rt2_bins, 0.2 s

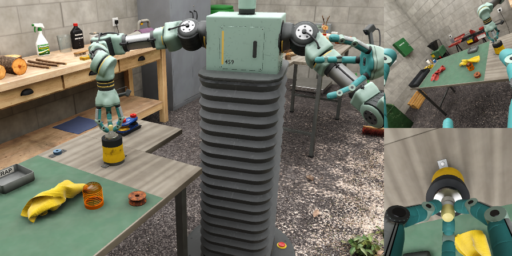R 358 -429 141, 0 0 -100, 84 54 0, 19, tips 0 -18 146, 15 9 146, -14 9 146. L 459 302 441, 28 -96 -7, -96 -28 -6, 142, tips 0 82 147, 71 -41 147, -71 -41 147. Base. Camera 1475 283 661, -87 -31 -38, -32 95 -2

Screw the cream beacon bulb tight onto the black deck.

0 128 127 127 128 128 209 218 128 128 128 128 128 128 127 129 128 128 128 128 128 128 128 0 128 128 128 128 128 128 128 128 128 128 128 128
